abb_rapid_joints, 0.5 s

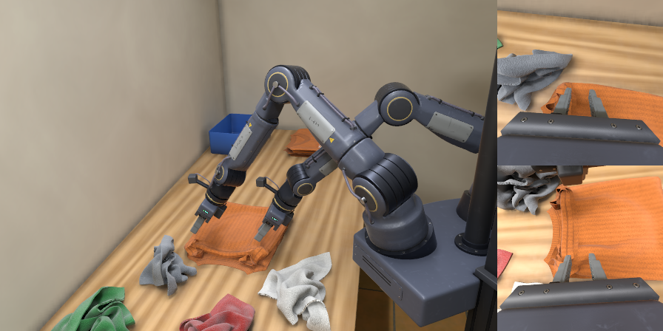R joints -65 86 -7 64 -25 18 32, 373 389 77, 32 43 -84, 80 -60 0, 33. L joints 10 51 -40 94 -22 0 46, 493 553 78, 32 44 -84, 80 -59 0, 33. Torso joints 571. Base. Camera -675 774 809, 86 -29 -41, -35 -94 -5
T_ROB_R: MoveAbsJ [-65.3,85.6,-7.0,63.8,-24.8,17.6,31.6], vmax, fine, tool0;
T_ROB_R: g_MoveTo 33.1;
T_ROB_L: MoveAbsJ [9.6,50.6,-39.6,93.8,-22.0,-0.1,46.5], vmax, fine, tool0;
T_ROB_L: g_MoveTo 33.2;
Set_torso [571.4];
Set_base [0.0,0.0,0.0];

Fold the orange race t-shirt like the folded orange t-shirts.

T_ROB_R: MoveAbsJ [-65.0,91.1,-5.9,55.6,-24.4,20.4,31.0], vmax, fine, tool0;
T_ROB_R: g_MoveTo 40.2;
T_ROB_L: MoveAbsJ [11.5,52.7,-39.6,94.6,-21.8,-3.5,46.3], vmax, fine, tool0;
T_ROB_L: g_MoveTo 40.2;
Set_base [0.1,0.0,0.0];
